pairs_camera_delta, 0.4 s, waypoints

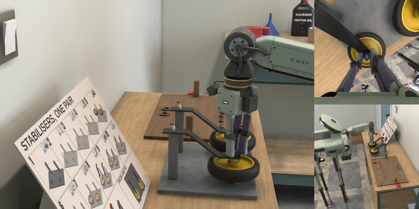R 182 101 1174, 0 95 30, 74 -20 64, 18. Base. Camera 551, 0 -95 -30

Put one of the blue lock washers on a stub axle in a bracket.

position x=+0 y=+2 z=+1 grip=+10 | base forward=+0 left=+0 turn_left=+0.0
